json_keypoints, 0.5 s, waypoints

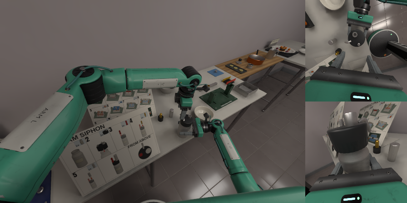R 540 -224 69, 15 98 -15, 99 -15 0, 69. L 536 -199 231, 1 0 -100, -99 14 -1, 69. Base. Camera 137 -11 710, 71 -7 -70, -10 -100 0
{"right": {"points": [521.4, -341.1, 86.8, 495.8, -217.0, 69.1, 583.2, -230.5, 69.3]}, "left": {"points": [535.7, -199.4, 351.1, 492.3, -192.9, 230.8, 580.7, -205.6, 231.3]}, "base": [0.0, 0.0, 0.000]}

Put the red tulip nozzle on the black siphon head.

{"right": {"points": [521.4, -340.1, 87.1, 501.4, -216.9, 69.1, 578.1, -228.8, 69.4]}, "left": {"points": [538.1, -78.8, 411.1, 500.1, -85.1, 291.0, 576.3, -72.6, 291.1]}, "base": [0.3, 0.1, -0.001]}
